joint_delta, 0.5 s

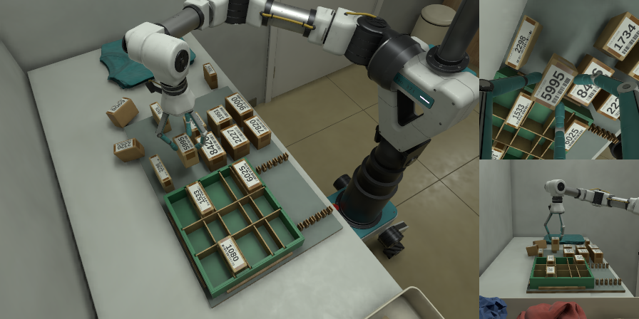R joints 109 51 -89 83 -85 101 32, 604 -268 157, 0 0 -100, -100 -1 0, 51, tips 0 -35 201, 25 16 201, -26 16 200. Torso joints 244. Base. Camera 751 301 875, -28 -50 -82, -87 50 -1

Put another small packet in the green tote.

R531451494578527517628485t500525495i486483494m513483495 B500500500
